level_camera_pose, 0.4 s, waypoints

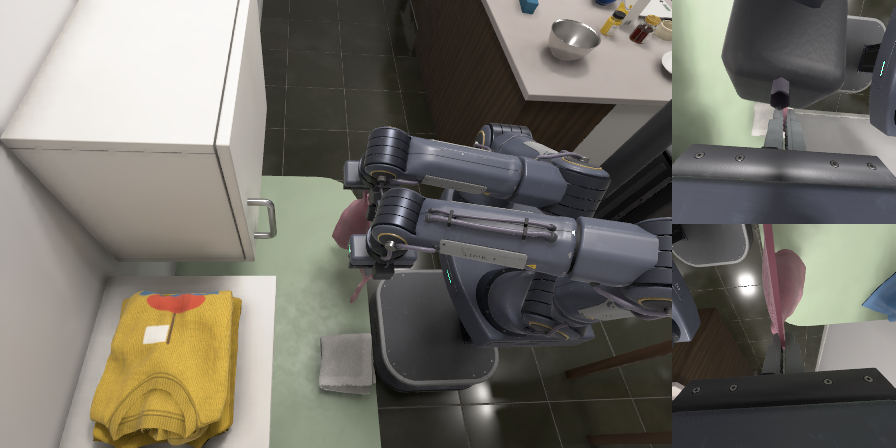R 121 663 498, -1 93 37, -100 0 -4, 3. L 128 662 301, -1 100 9, 100 0 4, 3. Base. Camera 1735, 8 85 52, 100 -9 0
R530666375499593537400500496003 L532666325499600509600500504003 B500500500

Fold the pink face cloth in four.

R531667376498589546400500496000 L533667325499599512600500504000
